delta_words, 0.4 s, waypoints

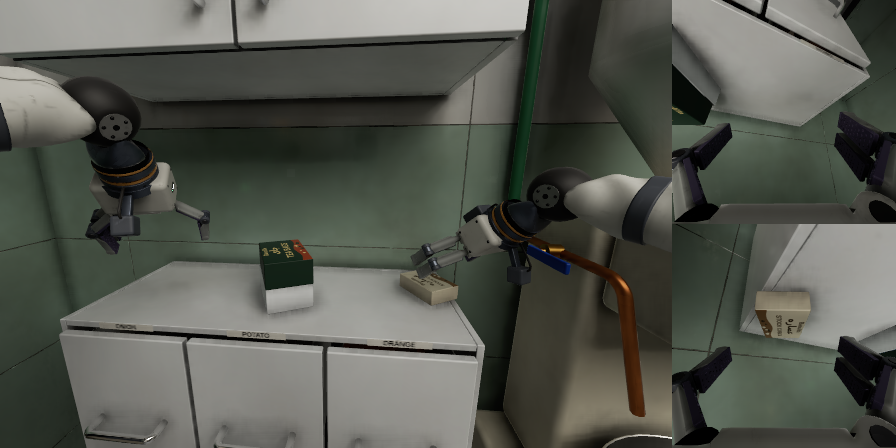R 210 188 505, -32 65 69, -91 0 -42, 120. L -294 126 446, -20 77 60, -95 1 -31, 120. Camera 1249, 0 22 98, 100 0 0

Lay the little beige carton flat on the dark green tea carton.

R away 1 tipaway 1 L left 6 near 1 tipaway 0
